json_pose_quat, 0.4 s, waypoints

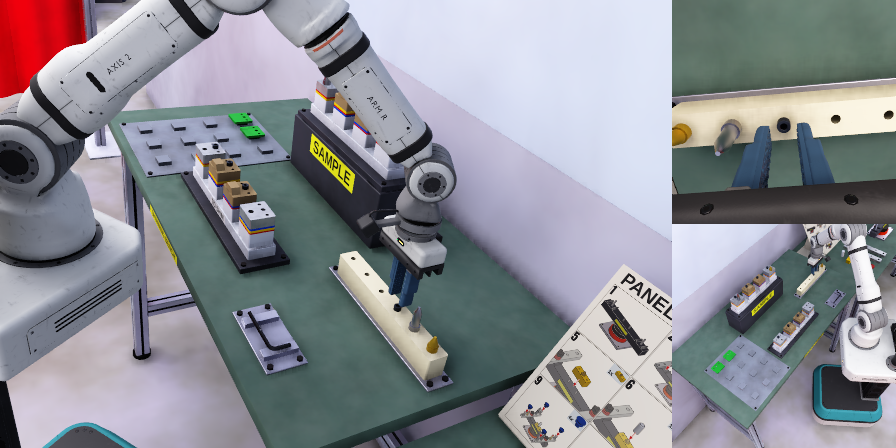R 318 -509 77, 0 0 -100, 55 84 0, 22. Base. Camera -458 -724 691, 77 35 -53, 48 -87 13
{"arm": {"position": [0.318, -0.509, 0.077], "rotation": [0.001, -0.285, -0.959, 0.000], "gripper": 0.022}, "base": [0.000, 0.000, 0.000]}

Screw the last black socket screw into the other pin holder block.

{"arm": {"position": [0.318, -0.509, 0.058]}, "base": [0.000, 0.000, -0.001]}
